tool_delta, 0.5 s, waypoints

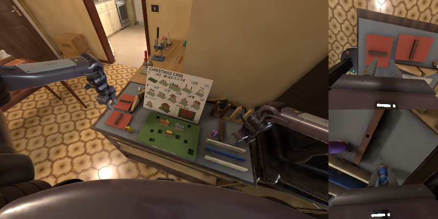R 423 630 251, 0 100 0, 95 0 31, 24. L -323 531 438, 0 100 0, 24 0 97, 36. Base. Head 4 52. Camera 675, 0 79 61, 100 0 0

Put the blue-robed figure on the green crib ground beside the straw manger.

R501499484500500500476 L500500500 B500500500
